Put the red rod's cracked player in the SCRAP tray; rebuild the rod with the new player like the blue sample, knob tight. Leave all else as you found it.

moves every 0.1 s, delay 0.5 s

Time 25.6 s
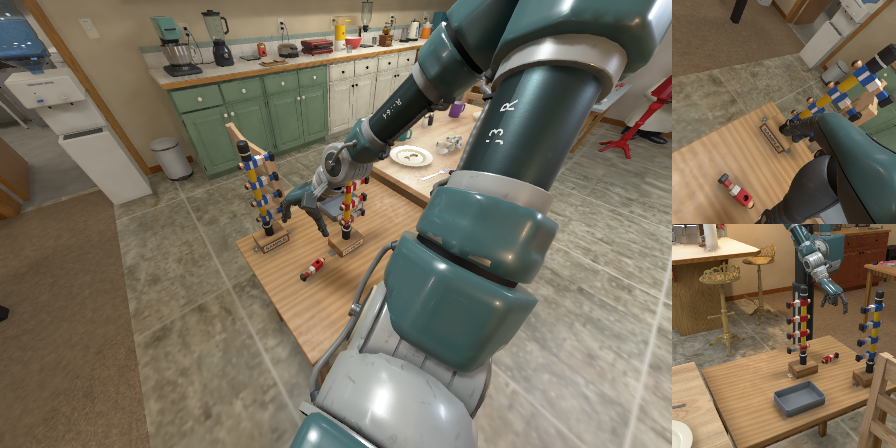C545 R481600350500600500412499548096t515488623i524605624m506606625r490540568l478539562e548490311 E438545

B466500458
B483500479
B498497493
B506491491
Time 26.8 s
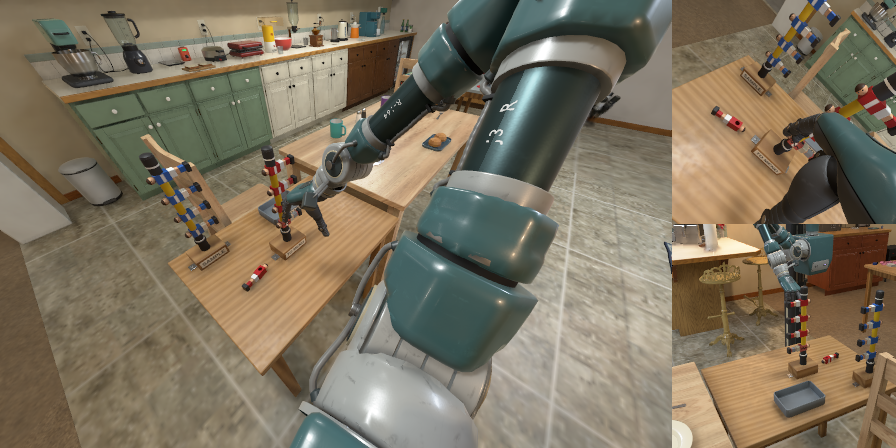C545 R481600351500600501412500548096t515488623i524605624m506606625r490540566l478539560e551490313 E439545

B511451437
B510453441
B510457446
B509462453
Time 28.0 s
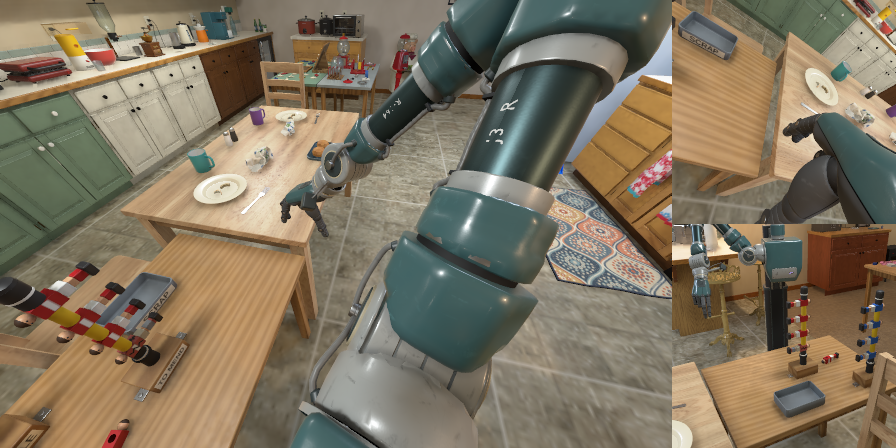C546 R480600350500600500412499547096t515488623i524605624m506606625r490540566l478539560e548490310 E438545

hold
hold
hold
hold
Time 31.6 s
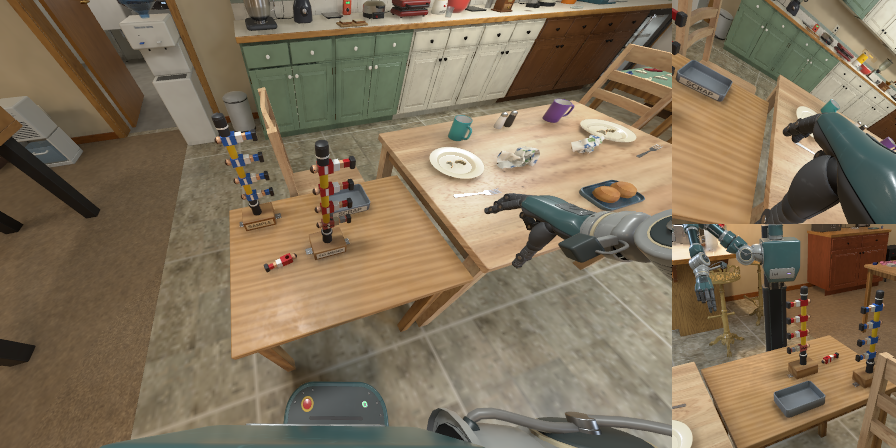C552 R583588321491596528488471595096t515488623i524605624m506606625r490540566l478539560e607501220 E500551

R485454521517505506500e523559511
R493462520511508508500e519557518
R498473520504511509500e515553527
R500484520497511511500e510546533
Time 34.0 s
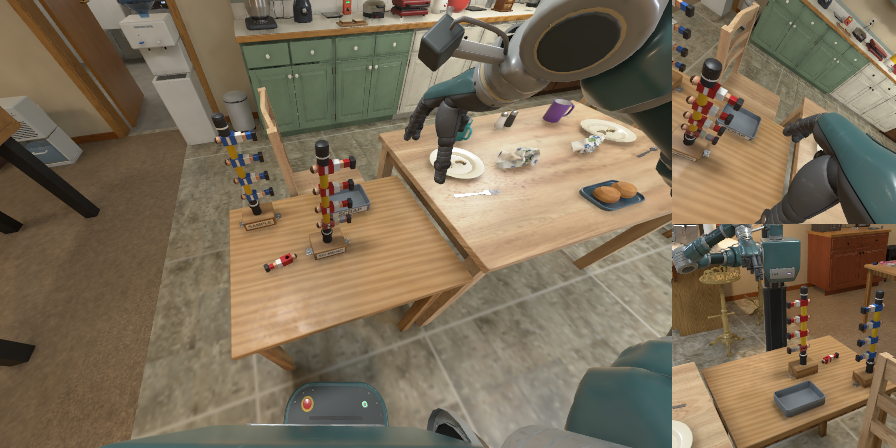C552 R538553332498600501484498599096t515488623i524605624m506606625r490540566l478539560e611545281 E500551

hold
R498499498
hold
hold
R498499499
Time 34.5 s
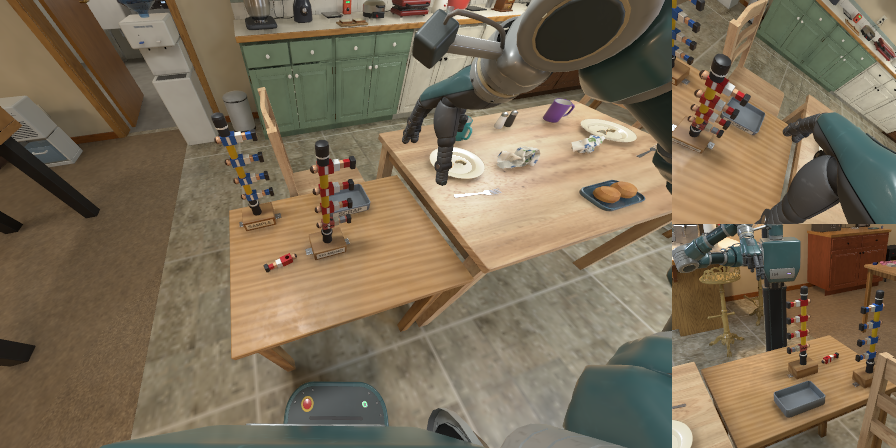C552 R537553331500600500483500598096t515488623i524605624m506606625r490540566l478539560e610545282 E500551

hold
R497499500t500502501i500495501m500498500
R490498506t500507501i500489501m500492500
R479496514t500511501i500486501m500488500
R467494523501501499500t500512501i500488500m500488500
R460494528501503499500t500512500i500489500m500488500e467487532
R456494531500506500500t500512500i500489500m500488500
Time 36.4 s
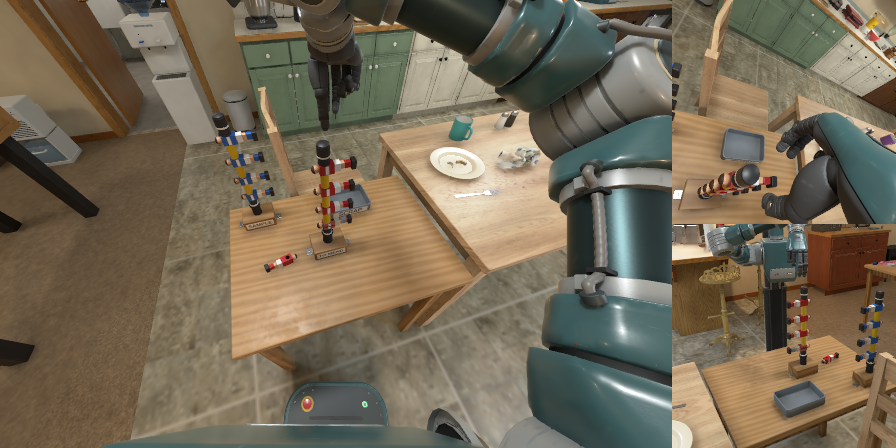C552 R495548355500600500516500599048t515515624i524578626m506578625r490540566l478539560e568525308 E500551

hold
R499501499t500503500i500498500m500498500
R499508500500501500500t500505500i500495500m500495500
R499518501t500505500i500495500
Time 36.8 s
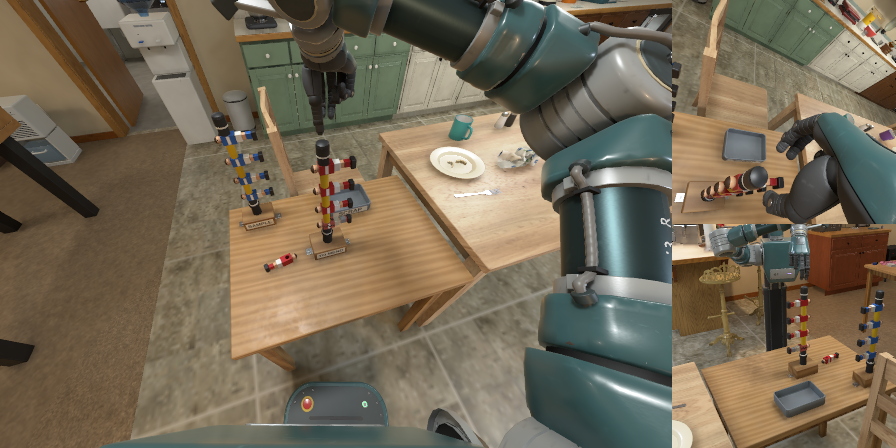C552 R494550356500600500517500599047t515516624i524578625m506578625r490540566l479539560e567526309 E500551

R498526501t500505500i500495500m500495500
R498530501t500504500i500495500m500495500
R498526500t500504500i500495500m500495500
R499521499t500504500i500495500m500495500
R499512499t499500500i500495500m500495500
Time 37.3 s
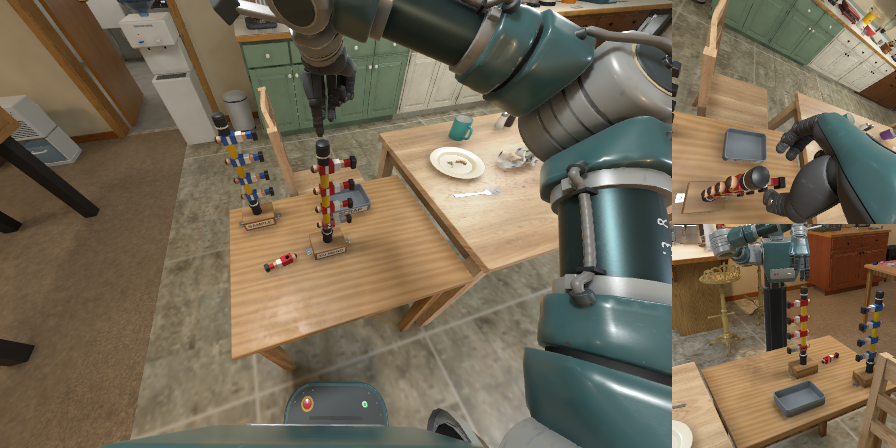C552 R494554356500600500518500598040t515520625i524575625m506574625r490540566l479539560e568528309 E500551

Rt500499500i500495500m500495500
Ri500495500m500495500
Ri500495500m500495500
Ri500495500m500495500
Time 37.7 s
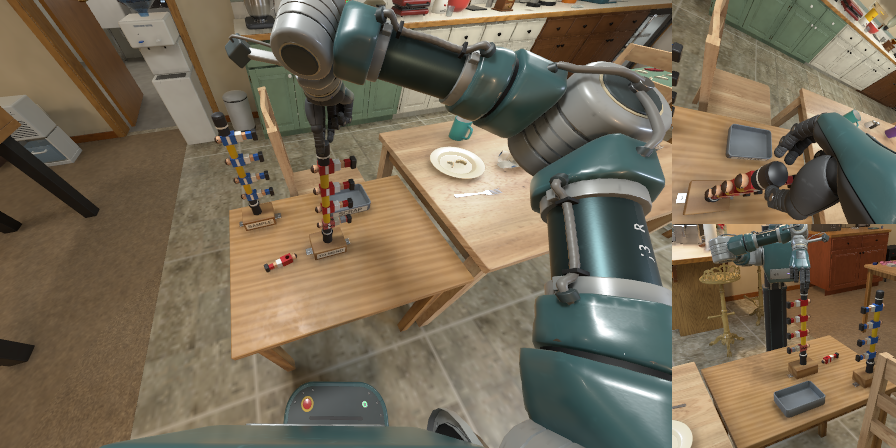C552 R494564357500600500518500598030t515523625i524569625m506568625r490540566l479539560e569533311 E500551

Ri500499500m500495500
Rm500495500
Rt500503499i500498499m500499499
Rt500509498i499494498m500497498r500500499l500500499
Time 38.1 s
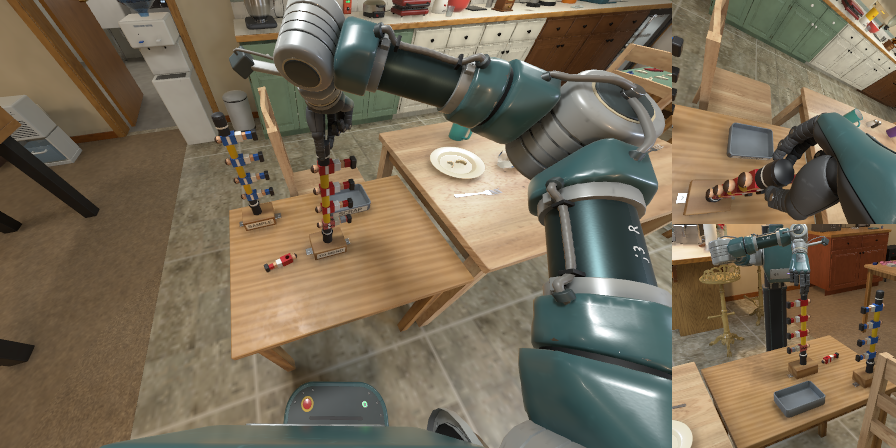C552 R494566357500600500518500598026t515522625i524563626m506562625r490540566l479539560e569534311 E500551

Rt501514497i499492498m500495497r500500497l500500497
R498499498t501516497i499491498m500493497l501500497
Rr500500497
R498499498i498491497r500500497l501501497
hold
Ri498490497m500492497r500500497
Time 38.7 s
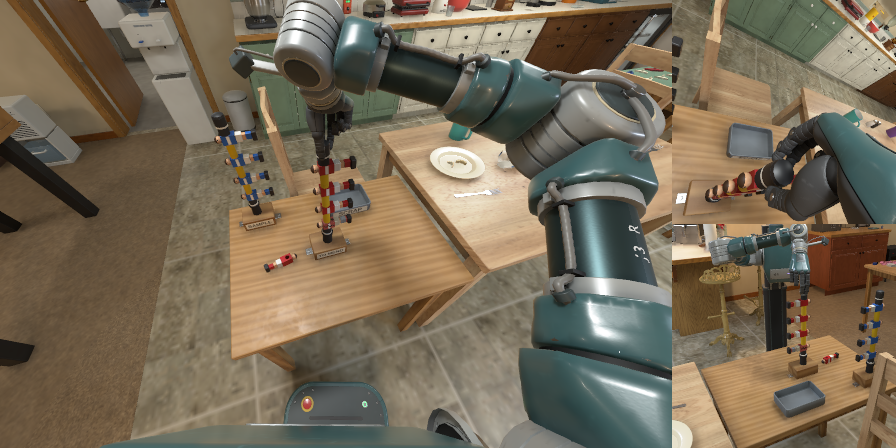C552 R494566357500600500518500598022t515523624i524562625m506559625r490540566l479539559e569534311 E500551

Rt502517495i498489496m499491496r500500497l500500498
R498499498500492500500t502520495i498488496m499490496l500500498e506500498
R498499498500477500500m499490495r500501497l500500498
R498499498499464501500l500501498
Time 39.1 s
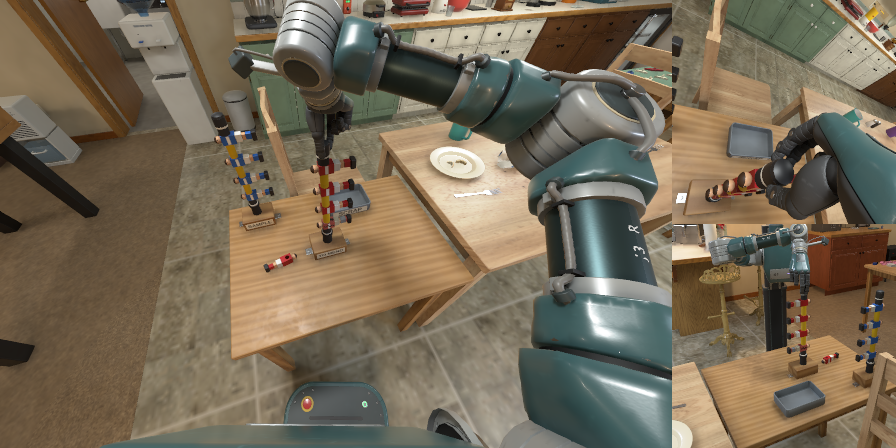C552 R494566357500600500518500598021t515525624i524562626m506559625r490540562l479540555e569534311 E500551

R498499498499458501500i498487496
R497499498500457501500e523515492
R497499497500457501500m500491496r499501499l500501499
R497499497500457501500
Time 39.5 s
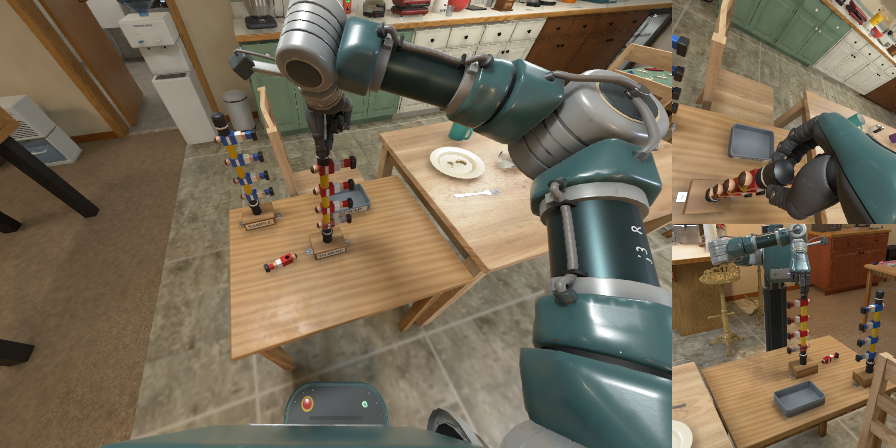C552 R494566356501600500504500600020t515525624i523562626m505558625r490540558l479540553e572535310 E500551

R497499497500457501500
R498499497500458501500
R498498497500458500500
R498498497500457500500
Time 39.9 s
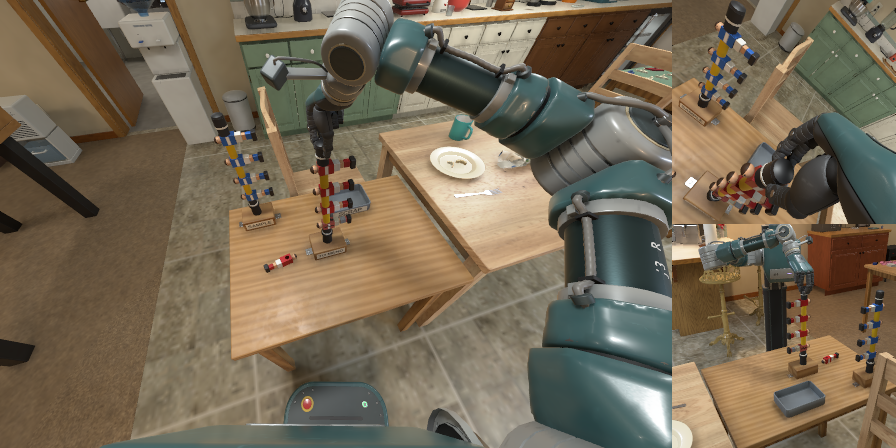C552 R493566356501600500448500585020t515525624i523562626m505559625r490541557l478541551e580541307 E500551

R499498497500457501500
R499498497499457501500
R499498497500458500500e469500512
R499498497500465500500
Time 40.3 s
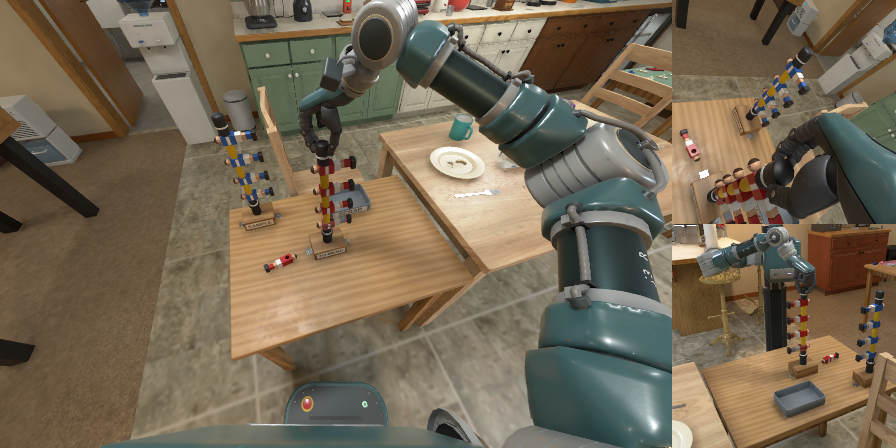C552 R493566356501600500409501542020t515525624i523562626m506559626r490542556l478542551e580547308 E500551

R500498498500481500500
R500498498
hold
hold
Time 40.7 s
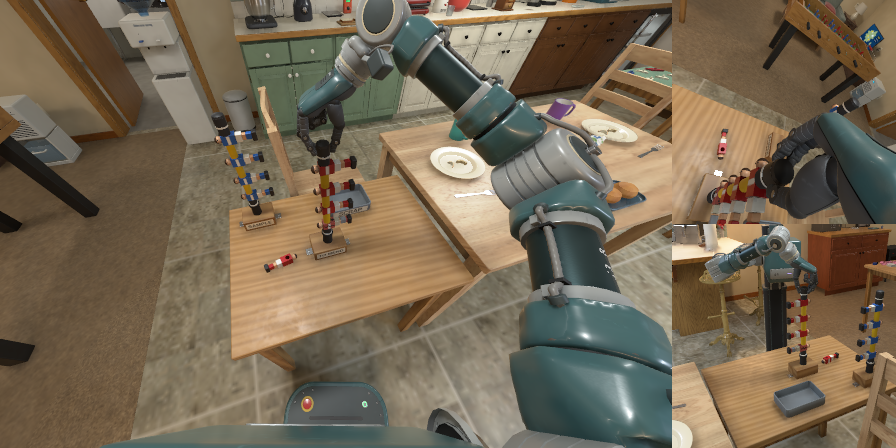C552 R493566356501600500402501482020t515525625i523562626m506559626r490542556l478542551e570551312 E500551

R499500498500500500500
hold
hold
hold
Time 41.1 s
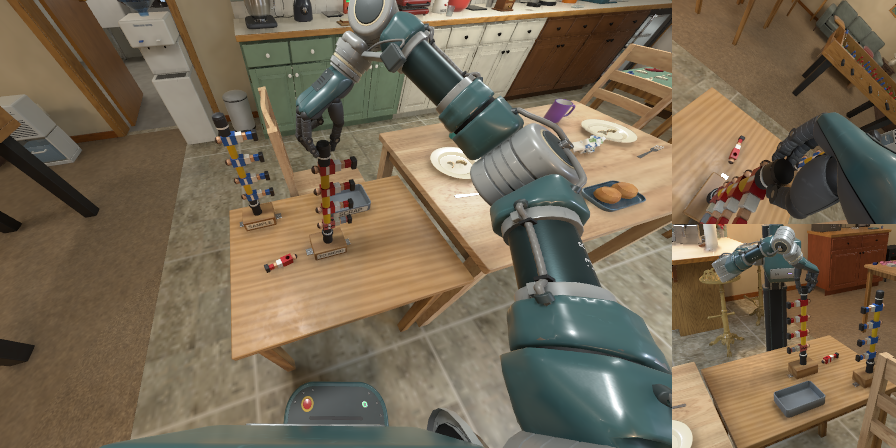C552 R493566355500600500406500466020t514525625i523562626m506559626r490542556l478542551e566550313 E500551

R499500499500500500500
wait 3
R500498498500500499500t502515496i499490496m500493497r500501500
R500497498500499499500t501505499i500497499m500498499
R500497498500500499500t500499500i500501500m500501500r500499500
R500497498501501500500t500499500i499501500m500501500r500499500
Rt500498500i499502500m500502500
Rt500498500i500502500
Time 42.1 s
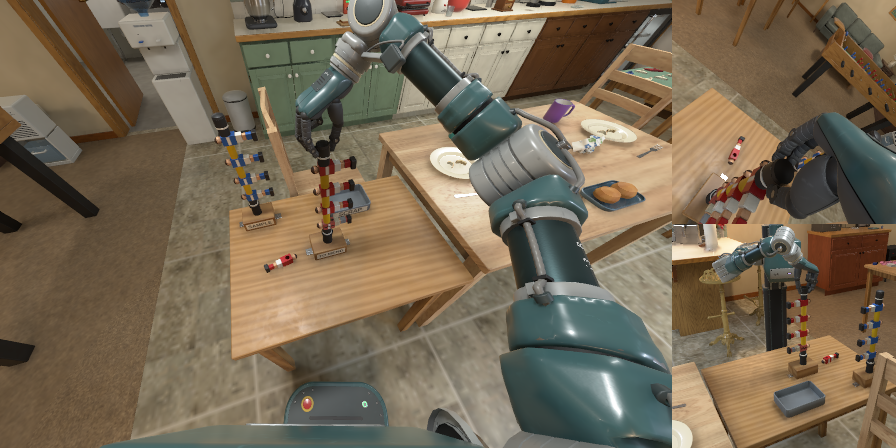C552 R493566356500600500406500465020t514525625i523562626m506559626r490542556l478542551e566550314 E500551

R499499499500508500500t500495500i500506500m500506499r500500501l500499501
R499499499500519500500t500492499i500511499m500515498r500499504l500499503
R500500499500531499500t501495500i500509499m500514499l500499503
R500500499500538499500t501499500m501508500r500499507l501499506
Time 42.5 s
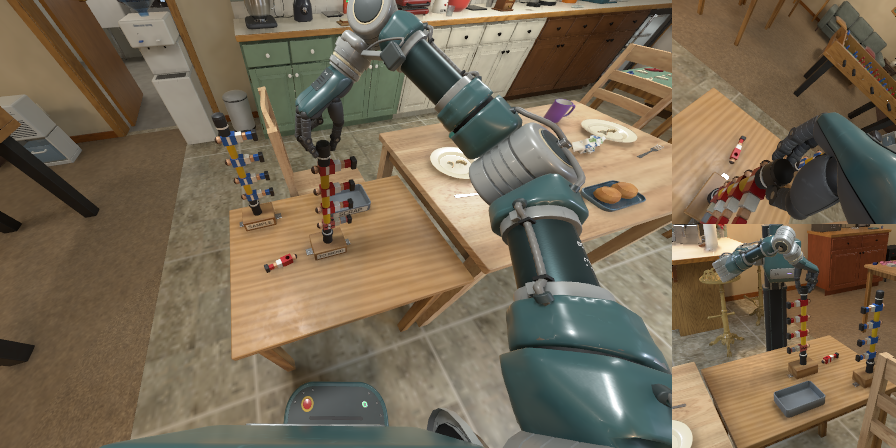C552 R493566355501600500406501465024t514523625i524564626m506561626r490541556l478542551e566550314 E500551

R499500499500541500500l501500504e527494488
R499500499500542500500t500502500r500500504l500500503
R499500499500542500500m500499500r500500502l500500502
R499500499500542500500t500501500r500500502
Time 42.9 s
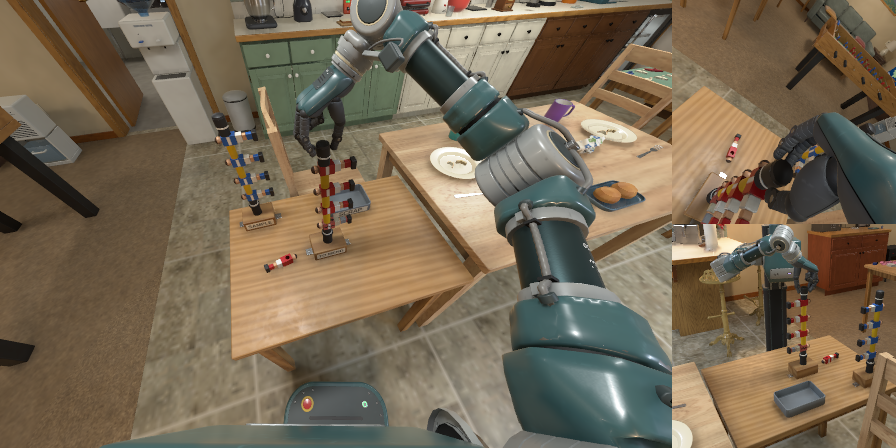C552 R493565356501600500402501482039t514518624i523572626m506571625r490541558l478541552e571551312 E500551

R499500499500542500500
R499500499500542500500
R499500499500542499500l501499501
R500500499500542499500
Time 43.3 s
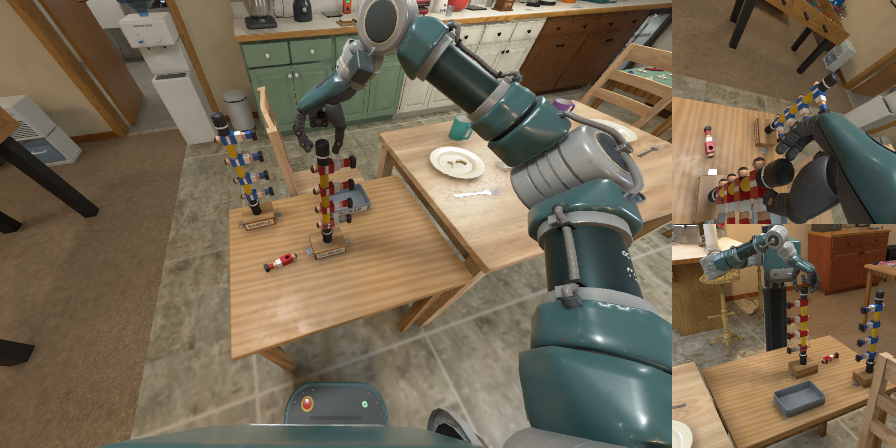C552 R493565356501600500408501540042t515518624i523575625m507575625r490540564l478540557e580546308 E500551

R499500499500542499500e481482506
R499500500501540500500
R499499500501533500500
R500500499500525500500
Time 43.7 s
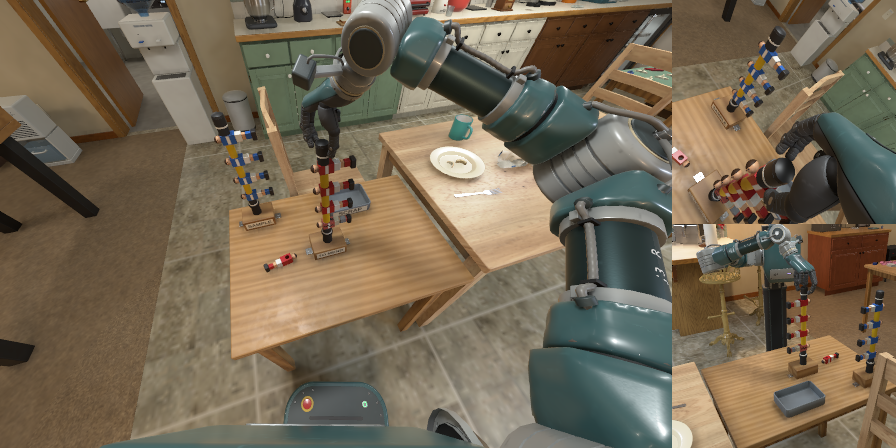C552 R493565356500600500446500584041t515519624i523575625m506575625r490540566l478540558e580540307 E500551

R500500499500514499500
hold
hold
R499499498
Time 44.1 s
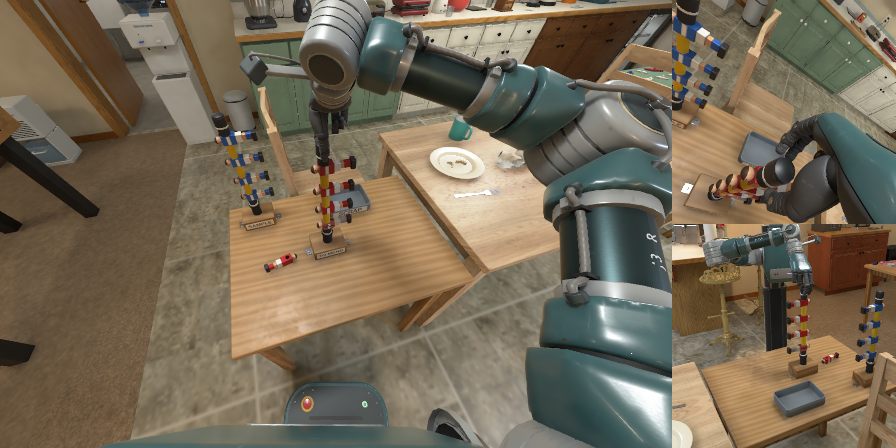C552 R494566356500600500501500600041t515519624i523575625m506575625r490540566l479539559e572534310 E500551

hold
hold
R498500499500499500500t500505500i500495500m500495500
R498500499500498500500
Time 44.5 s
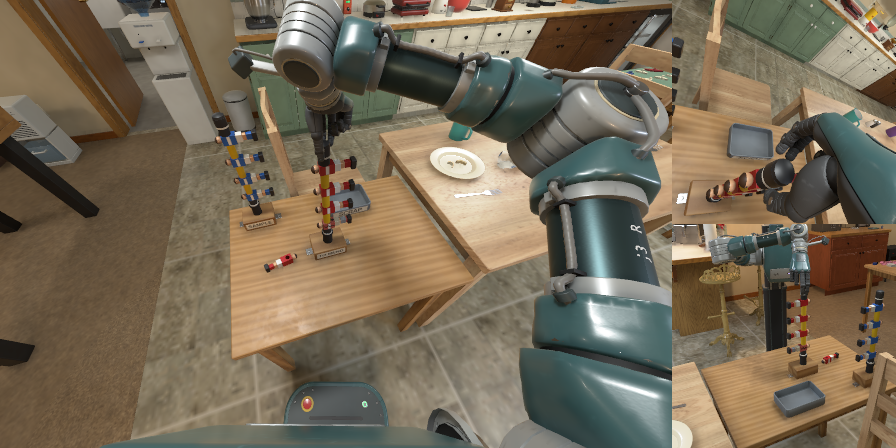C552 R494566356500600500518500598041t515519624i523575625m506575625r490540566l479539559e569533311 E500551

R499500499500499500500t500505500i500495500m500495500
R500499499500501500500t500504500i500495500m500495500
R499499499500501500500t500504500i500495500m500495500
R499499499500499500500t500499500i500495500m500495500
R499500499500499500500i500495500m500495500
R499500499500501500500i500495500m500495500
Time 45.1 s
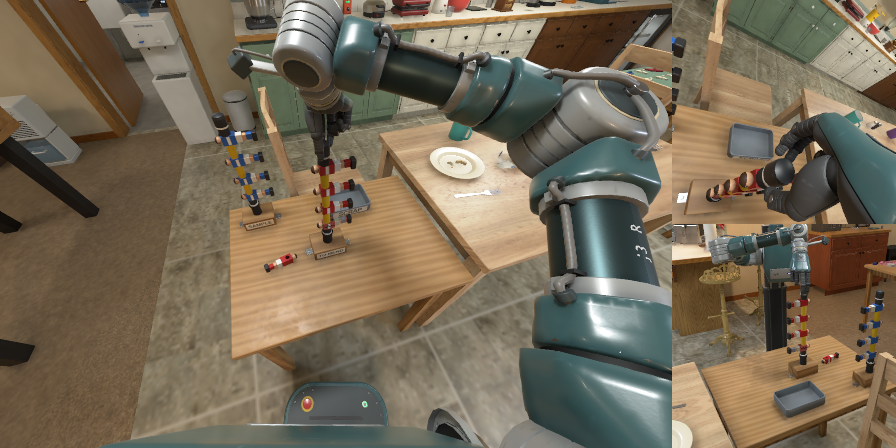C552 R494566356500600500516500599034t515522624i523572625m506571625r490540566l479539559e569534310 E500551

R499500499500501500500i501500500m500495500
R499500498500499500500t500505499i500498499m500499499
Rt501514497i499495498m500496497r500501498l500500499
Rt501517496i499492498m500494497r500500497l500500497
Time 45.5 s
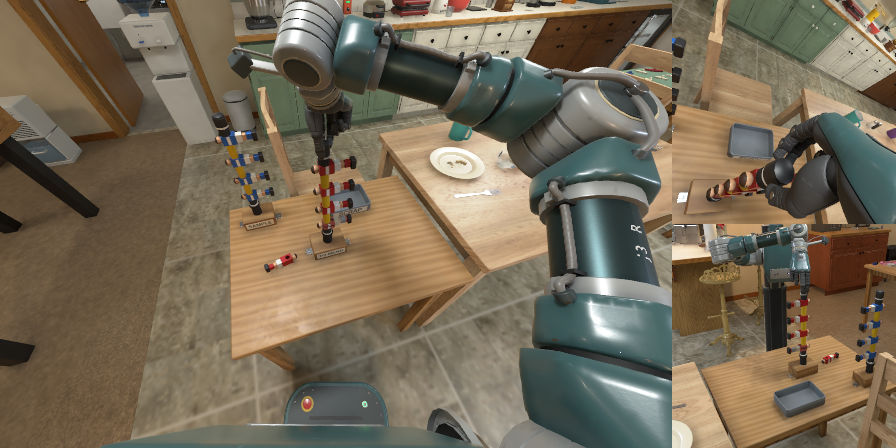C552 R494565356500600500516500599027t515524625i523565625m506565625r490540566l479539559e569534310 E500551

Rt501517496i498491498m499491497l501500497
Rr500500497
Ri498491497m499491496r500500497l501501498
Rt501517496i499490497l500500498
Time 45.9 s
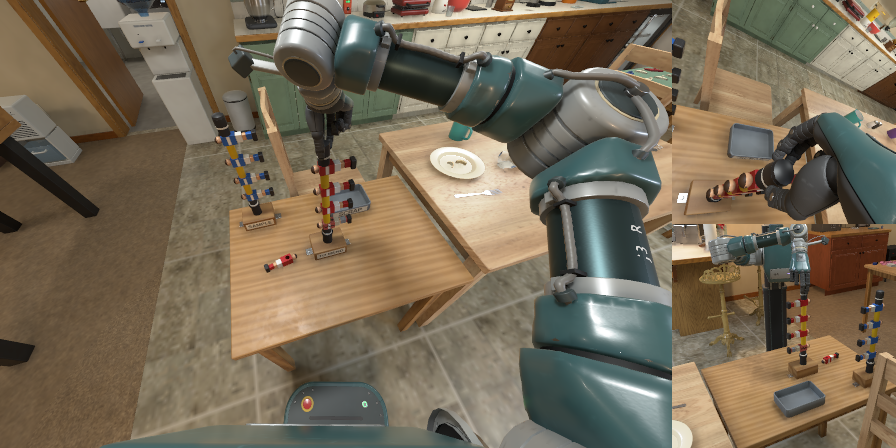C552 R494566356500600500517500599025t515523624i524564625m506562626r490540566l479539559e569534310 E500551

R499499499500489500500m500491496r500500497l500500498
R498499499500471500500t501518495l500500498e520507494
R498499499500457500500r500501497l500501498
R498499498500452501500
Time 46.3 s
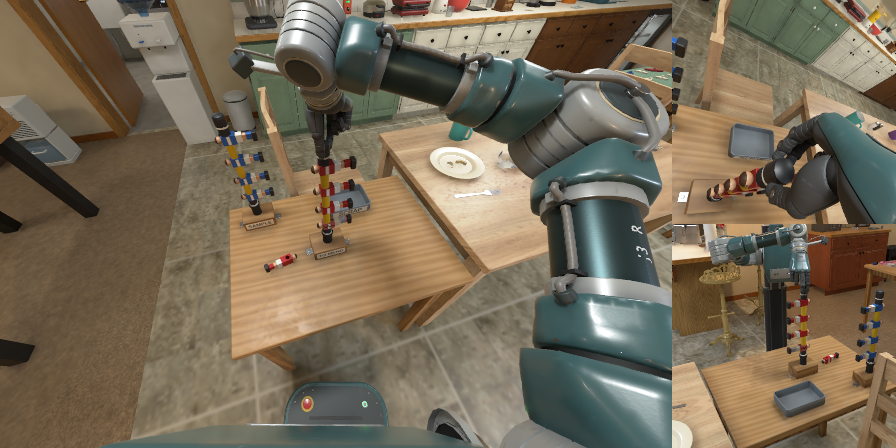C552 R494566356500600500516500599022t516526624i523563626m506562625r490540563l479539556e569534310 E500551

R498499498500451501500t500520494i498490496m500490496r500501498l500501498
R498499498500451501500t501522493i498488496m500489495r500501498
R498499498500451501500t501523493l500501499
R498499498500451501500r499501499l500501499e496516504
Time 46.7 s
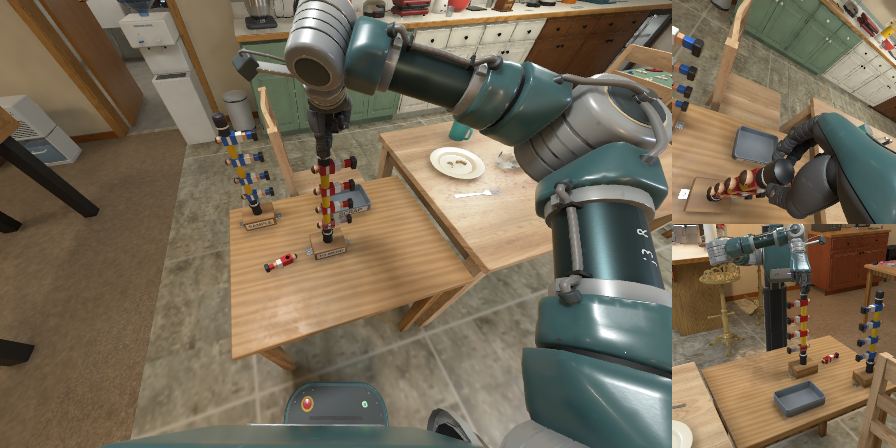C552 R494566356500600500490500599021t516526624i524562625m506562625r490540559l479540554e576537308 E500551

R498498497500451501500r499501499
R498498497500451500500
R498498498500451500500
R498498498500451501500
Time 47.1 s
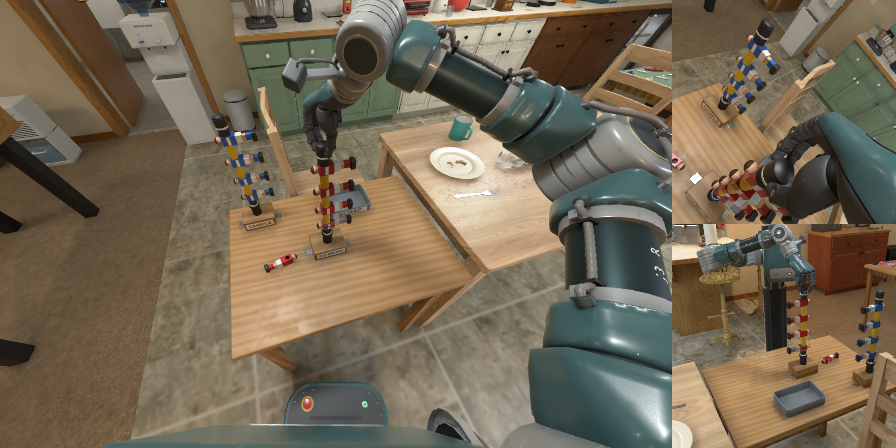C552 R493566356501600500429501570021t516526624i524563625m506562625r490541557l478541552e582545307 E500551

R499498498500462501500
R499498498500480500500
hold
hold
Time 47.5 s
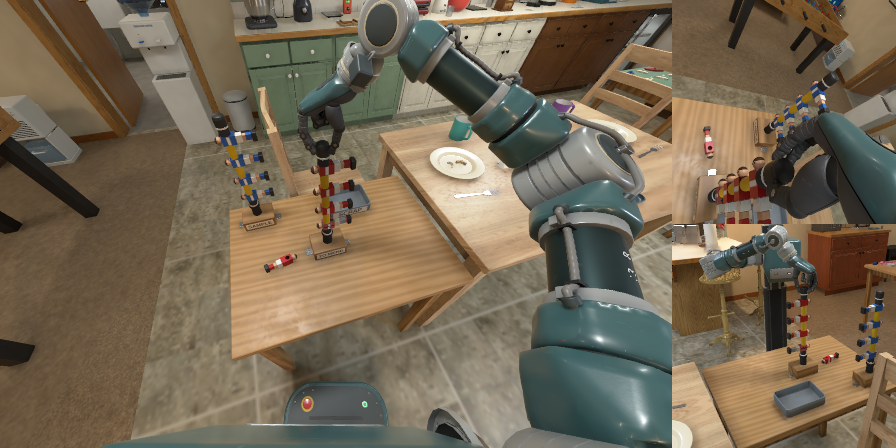C552 R493566356501600500402501518021t515527624i525563625m506562625r490542556l478542551e577549309 E500551

R499499498500500500500
hold
hold
hold
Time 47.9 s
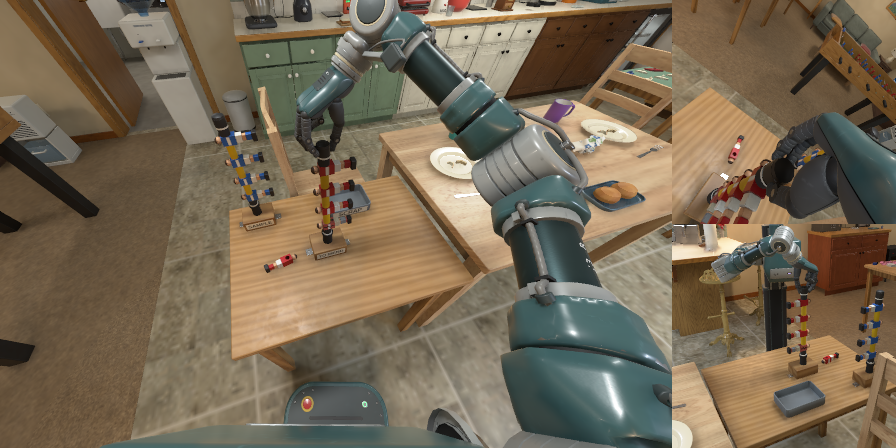C552 R493566355500600500406500466021t515526624i525562625m506562625r490542556l478542551e566550314 E500551

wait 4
Rt502521494m499489496r500501500
R499498499500499500500t501510497i499494498m500495498
R499497499501498500500t500499500i500501500m501500500r500499500
R499497499501500500500m500501500r500499500
Rt500499500i500502500m500502500
Rt500499500i500502500m500502500
R498499499500499500500t500497500i500503500m500503500
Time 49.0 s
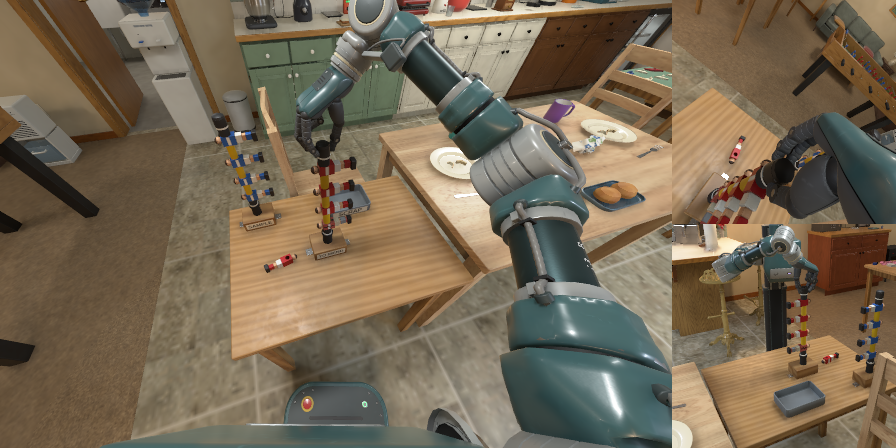C552 R493566355500600500406500466021t515526624i525562625m506562625r490542556l478542551e566550314 E500551

R492500499t500496500i499506500m500506500r500499502l500499501
R486501501500501500500t500498500r500499506l501498505
R484501505t499501500r500499505l500499504
R488501510500502500500l500499503
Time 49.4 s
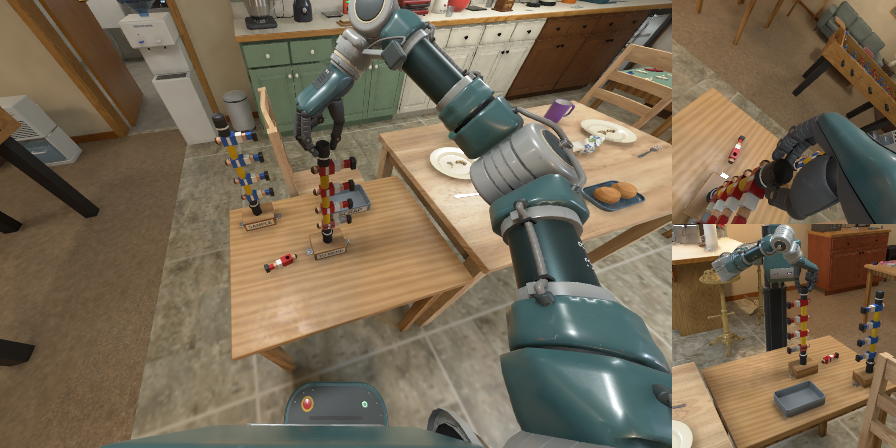C552 R493565356500600501406500466026t515524624i525565626m506565626r490542556l478542551e566550314 E500551

R507501517500504499500t498508500r500500502l501498503
R527500518500507500500t499507499r500500502l501498503
R528499504500506500500t500502500r500500502
R513500485500503500500r500500502
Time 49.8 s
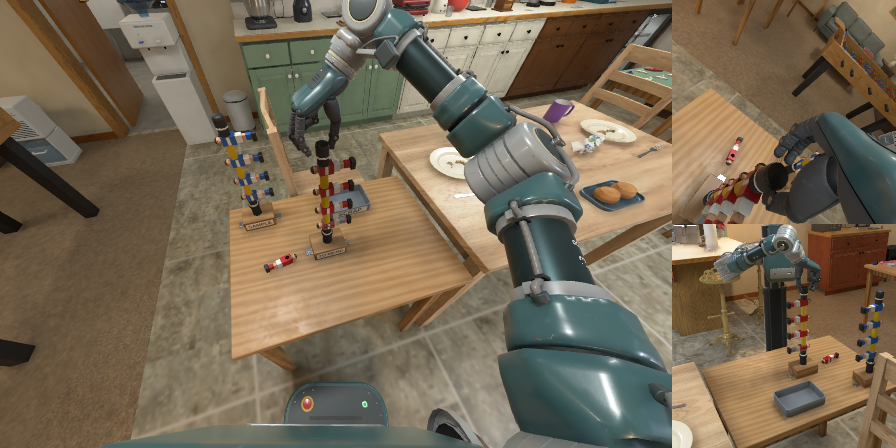C552 R489565357500600500406500466039t516516625i524571626m506571626r490540561l478540554e562550315 E500551

R503500475t501498500r500500502l500501501e518504495
R505499470i501495499r500500502e521503493
R511499473i501491499r500500502l500501501
R510501477500500499500i501493499
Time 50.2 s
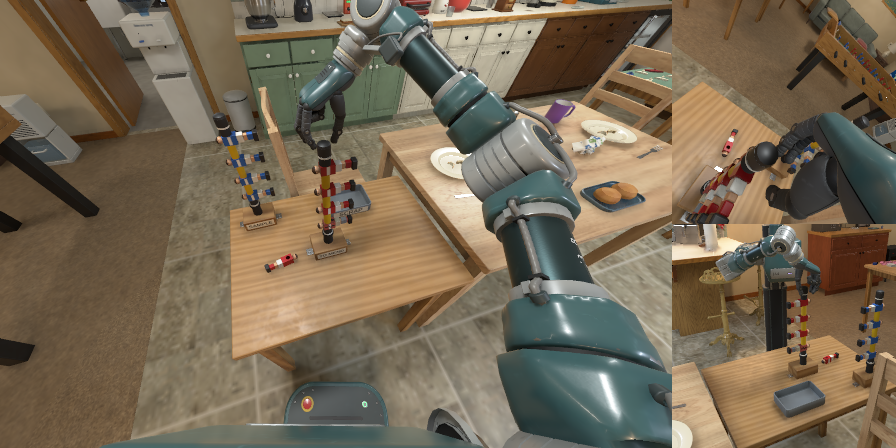C552 R496566363500600500404500472032t514524624i524571626m506571626r490540563l479538557e563549315 E500551

R489502486500504499500i501499500m500492498
R466500494500507500500m500492497
R467500504499505500500m500498499
R485500512i500501500
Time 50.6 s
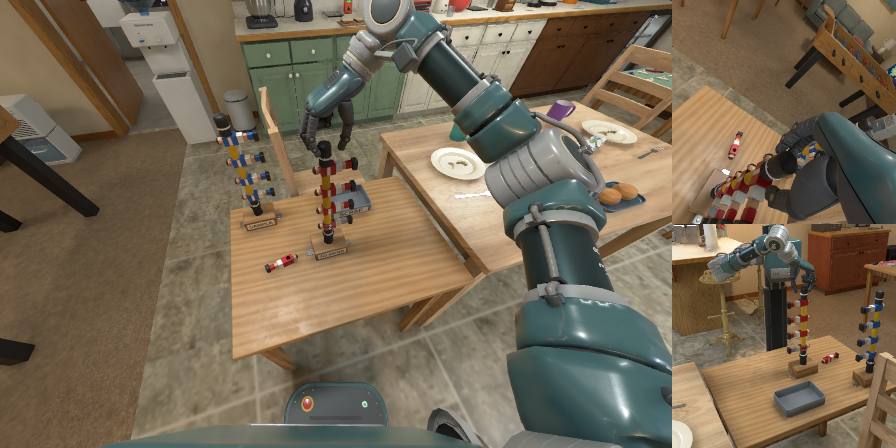C552 R498566353500600501404500474037t515522624i523571625m506578627r490540565l478539559e574552311 E500551

R499500516t499501500m500502501
R498500517t494502500
R493500518501500500500t490503499
R492500517501501500500t489507499
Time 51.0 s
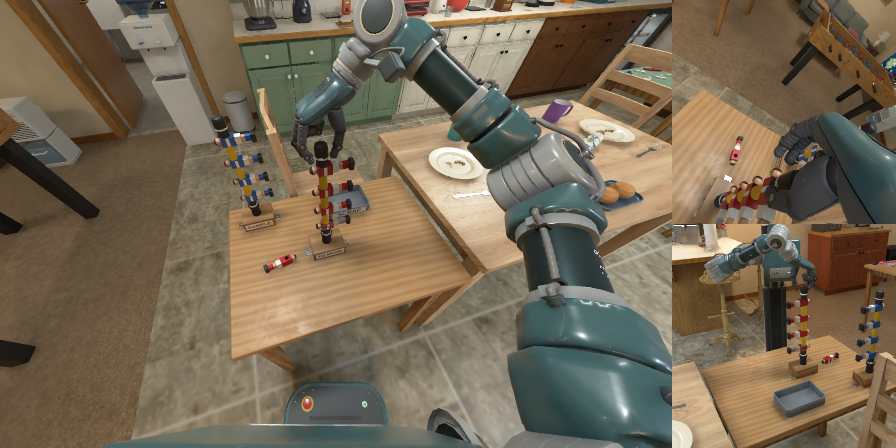C552 R490566351501600500402501480033t516522624i524570625m506570624r490540566l478539559e570552313 E500551

R510500515501504500500t492509498
R530499512501507500500t497506499e521499493
R529499499t502500500
R511499484500502500500t504498501
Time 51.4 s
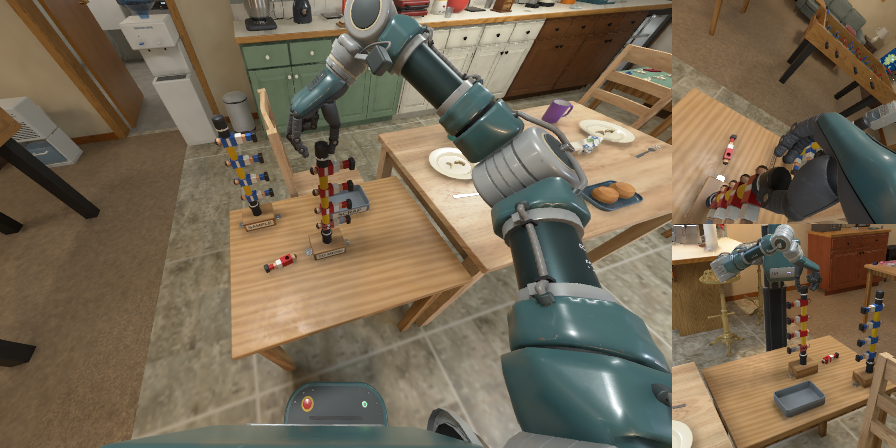C552 R490566357501600500402501481040t521516625i524571625m506571625r490540566l478539559e566551314 E500551

R499499474
R500499469i501494500
R507500471i501491499
R506501476499500500500i500493499m501495499
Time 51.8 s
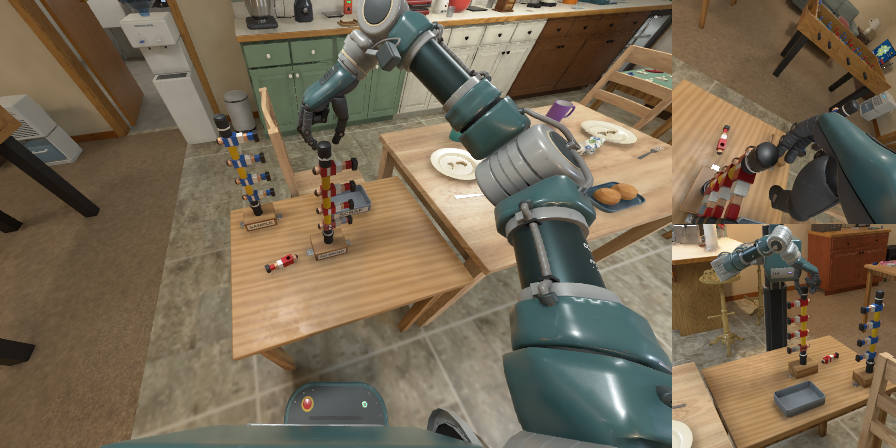C552 R497566362500600501401500488033t511524624i524573626m506571625r490540566l478539559e570550312 E500551

R486501488499504500500i500499500m500491498
R465500500500507500500i500501500m500491498
R468500508500505499500m500498500e480493508
R488500513i500501500m500501500
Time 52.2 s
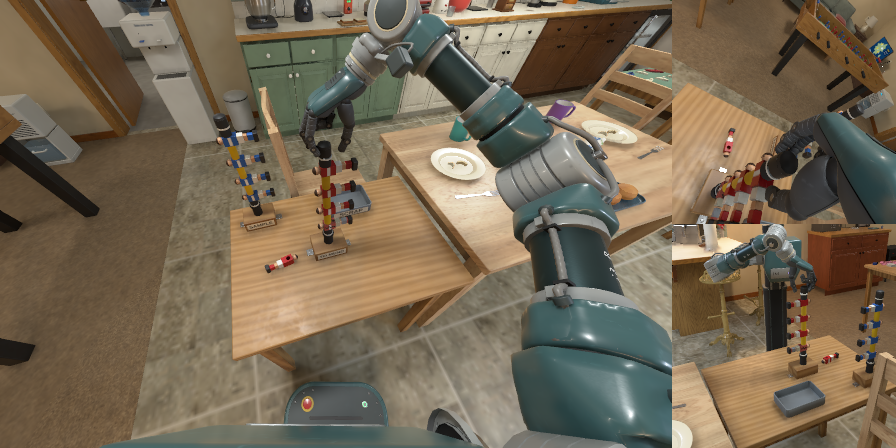C552 R498566352500600501401501489038t515522624i524571626m506578627r490540566l478539559e577552310 E500551

R502499516i500501500
R501499517t494502499
R498500512t491504499
Rt490507499
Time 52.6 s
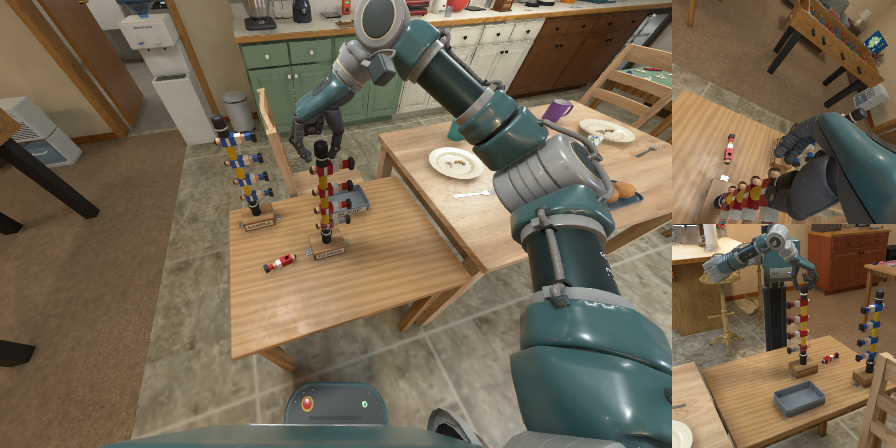C552 R490566351500600500400500495032t515522624i524570625m506569625r490540566l478539559e574552311 E500551

Rt492510498
Rt495511498
Rt498511498
R498499499t501511499
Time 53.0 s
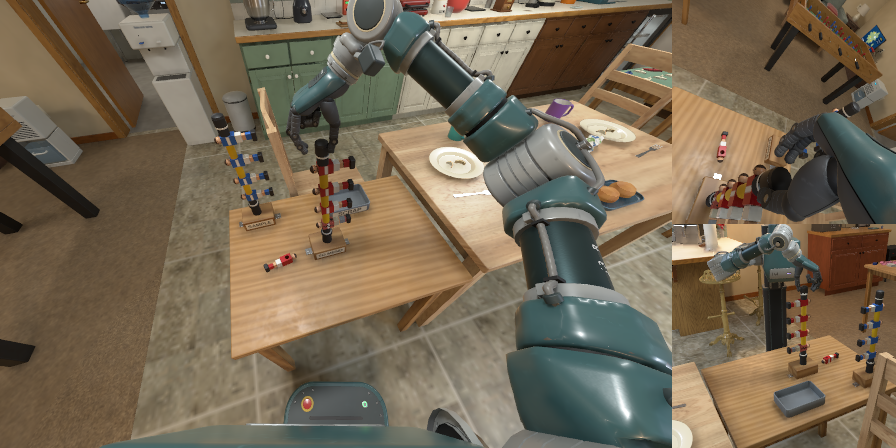C552 R490565357501600500400501496040t518516625i524571625m506571625r490540566l478539559e569550313 E500551

R495499504t503511499
R495499509500500500500t504510499
R511499511500504500500t505508499
R532499509500507500500t505505499
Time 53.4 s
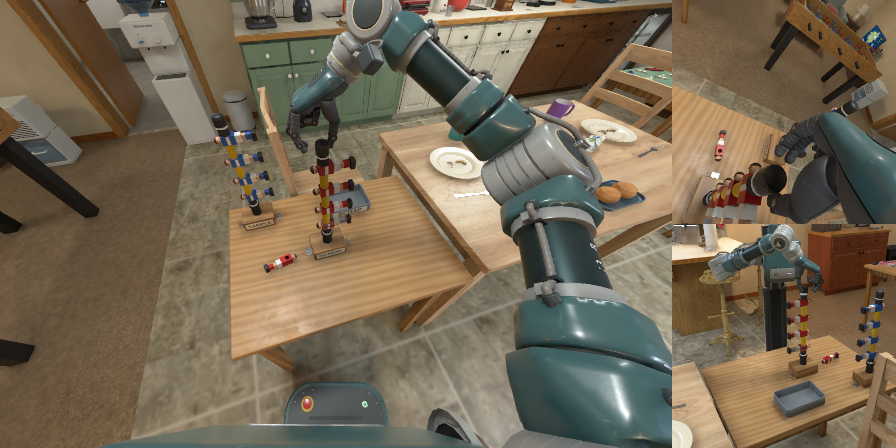C552 R490565357501600500400501496037t509519624i524571625m506571625r490540566l478539559e569549313 E500551

R530499497500506501500t503496501
R511500484500503500500t501494501
R496500475t500493502e513501494
R495500470500499499500t500496501i501493500e513501494
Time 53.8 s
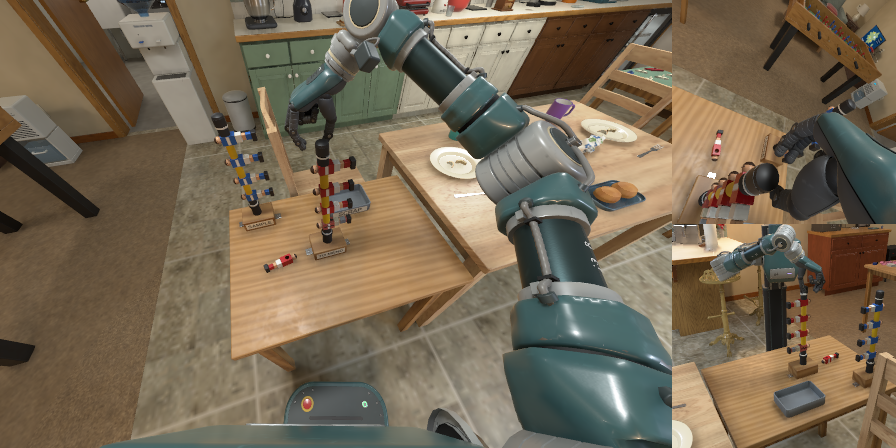C552 R491565361501600500400501497027t513529623i524571625m506571625r490540566l478539559e568549313 E500551

R502500471i501490499e515501493
R504500474i501492499e511503495
R487500487499503499500i501499500m501491499e496499502
R466501503499507500500m500491499
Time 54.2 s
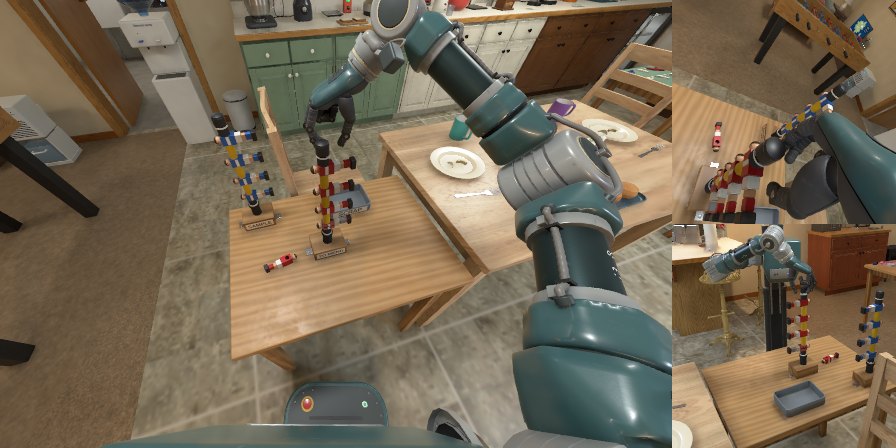C552 R497565357500600500400500504035t515524624i523579626m506571625r490540566l478539559e577550309 E500551

R468501512500506500500
R488501515i499501500m499500500
R504498515m500502500
R504499517t495502499i500501500
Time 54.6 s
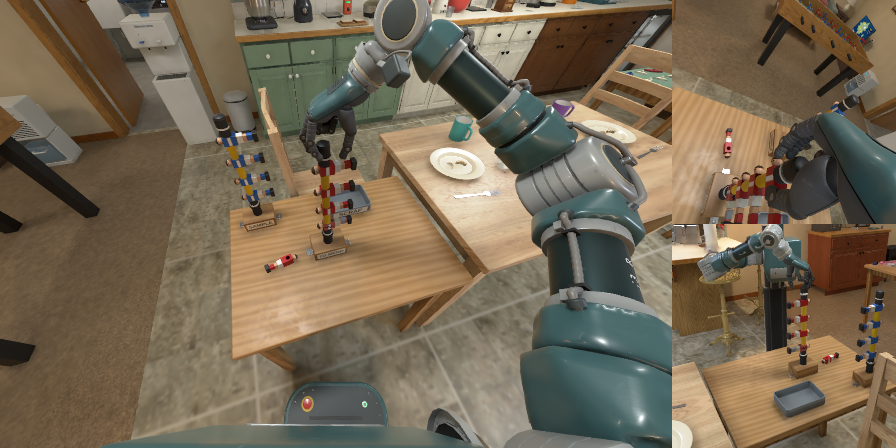C552 R496566349500600500400500506033t515522625i524569625m507573625r490540566l478539559e580552308 E500551

R499499519t491503499
R497500519t489507499
R513499512500503500500t491510498
R532498503500507500500t496508499
